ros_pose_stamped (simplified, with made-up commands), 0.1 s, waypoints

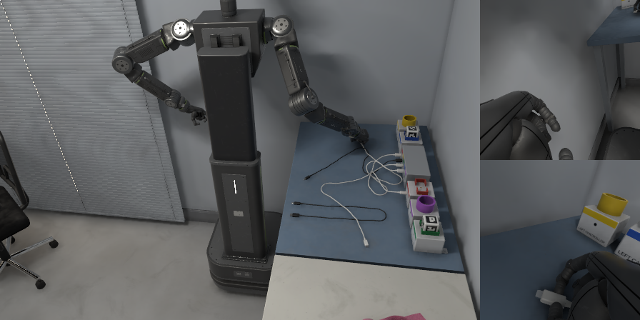R 131 -542 8, 40 18 -90, 41 -91 0, 3, tips 15 28 90, 19 48 91, 6 38 53, -8 34 48, -18 34 43. L 131 221 75, -21 -27 -94, -79 62 0, 13, tips 14 -21 90, 15 -58 91, 6 -37 62, -8 -33 55, -18 -33 50. Base. Camera -1623 -436 1152, 79 22 -58, 20 -98 -9
right_pose: {position: {x: 0.1314, y: -0.5415, z: 0.0077}, orientation: {x: -0.953, y: -0.203, z: -0.219, w: 0.049}}
right_gripper: {position: 0.0027}
right_thumb: {thumb_x: 0.0152, thumb_y: 0.0275, thumb_z: 0.0898}
right_index: {index_x: 0.0195, index_y: 0.0477, index_z: 0.0914}
right_middle: {middle_x: 0.0056, middle_y: 0.0379, middle_z: 0.0528}
right_ring: {ring_x: -0.0082, ring_y: 0.0344, ring_z: 0.0481}
right_little: {little_x: -0.0181, little_y: 0.0342, little_z: 0.0433}
left_pose: {position: {x: 0.1314, y: 0.2214, z: 0.0752}, orientation: {x: 0.431, y: -0.886, z: 0.077, w: 0.156}}
left_gripper: {position: 0.0133}
left_thumb: {thumb_x: 0.0143, thumb_y: -0.0214, thumb_z: 0.0905}
left_index: {index_x: 0.0145, index_y: -0.0576, index_z: 0.0913}
left_middle: {middle_x: 0.0056, middle_y: -0.0370, middle_z: 0.0618}
left_ring: {ring_x: -0.0083, ring_y: -0.0334, ring_z: 0.0552}
left_little: {little_x: -0.0180, little_y: -0.0332, little_z: 0.0499}
base: {forward: 0.0000, left: 0.0000, turn_left: 0.000}

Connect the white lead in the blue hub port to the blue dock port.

right_pose: {position: {x: 0.1320, y: -0.5457, z: 0.0350}, orientation: {x: -0.967, y: -0.107, z: -0.228, w: 0.022}}
right_gripper: {position: 0.0000}
right_thumb: {thumb_x: 0.0162, thumb_y: 0.0325, thumb_z: 0.0878}
right_index: {index_x: 0.0165, index_y: 0.0427, index_z: 0.0884}
right_middle: {middle_x: 0.0056, middle_y: 0.0381, middle_z: 0.0525}
right_ring: {ring_x: -0.0083, ring_y: 0.0336, ring_z: 0.0486}
right_little: {little_x: -0.0178, little_y: 0.0342, little_z: 0.0431}
left_pose: {position: {x: 0.1316, y: 0.2211, z: 0.0748}, orientation: {x: 0.434, y: -0.884, z: 0.077, w: 0.155}}
left_gripper: {position: 0.0134}
left_thumb: {thumb_x: 0.0143, thumb_y: -0.0217, thumb_z: 0.0905}
left_index: {index_x: 0.0146, index_y: -0.0571, index_z: 0.0913}
left_middle: {middle_x: 0.0056, middle_y: -0.0371, middle_z: 0.0614}
left_ring: {ring_x: -0.0083, ring_y: -0.0343, ring_z: 0.0553}
left_little: {little_x: -0.0175, little_y: -0.0332, little_z: 0.0493}
